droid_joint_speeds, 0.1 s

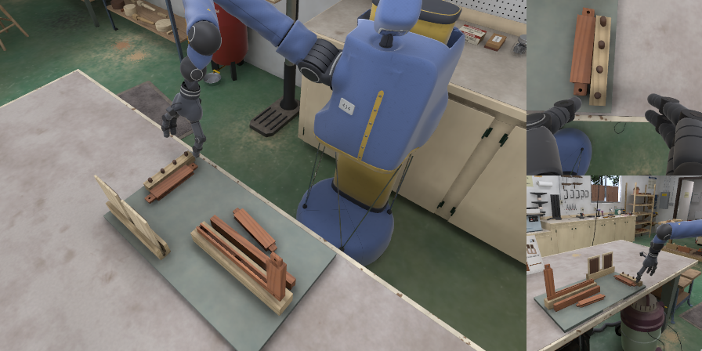R joints 154 54 -136 126 -76 13 -117, 651 -400 86, 32 -12 -94, -4 -99 11, 110, tips 0 -67 177, 15 65 178, -15 65 178. Torso joints 477. Base. Camera 1107 356 890, -48 -42 -77, -63 77 -3

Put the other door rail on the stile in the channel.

[-0.11, 0.05, -0.01, 0.08, 0.04, -0.14, 0.05, 0.28, 0.000, 0.000, 0.000, 0.000, 0.000, 0.000, 0.000, 0.000, 0.000, 0.001, 0.000, 0.000, 0.00]
